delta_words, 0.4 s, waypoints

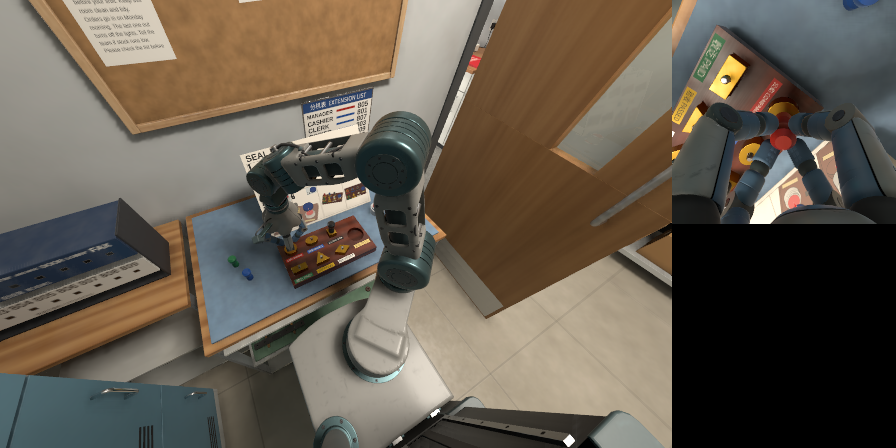R -151 590 395, 0 100 1, -35 -1 94, 20, tips 0 -21 157, 20 0 156, 0 18 157, -19 0 157. Base. Head -26 52. Camera 693, 0 79 61, 100 0 0

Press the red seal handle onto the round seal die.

R down 15 tipaway 0 close 15t500512494i483500491m500478488r519500490 B500500500
